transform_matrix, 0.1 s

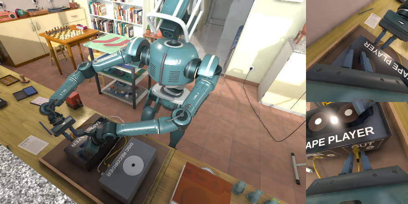R 560 -285 58, -2 65 -76, 100 2 -1, 24. L 603 -178 111, 36 -64 -67, -87 -49 0, 22. Base. Camera 801 280 767, -68 -33 -66, -48 88 5
right matrix: -0.005 1.000 -0.019 0.560 0.763 0.016 0.646 -0.285 0.646 -0.011 -0.763 0.058; gripper: 0.024
left matrix: 0.328 -0.872 0.363 0.603 -0.588 -0.490 -0.643 -0.178 0.739 -0.003 -0.674 0.111; gripper: 0.022
base: 0.000 0.000 0.000

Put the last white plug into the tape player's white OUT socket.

right matrix: 0.013 1.000 0.001 0.561 0.768 -0.010 0.640 -0.297 0.640 -0.008 -0.768 0.080
left matrix: 0.329 -0.872 0.362 0.603 -0.592 -0.489 -0.640 -0.178 0.735 -0.004 -0.678 0.109
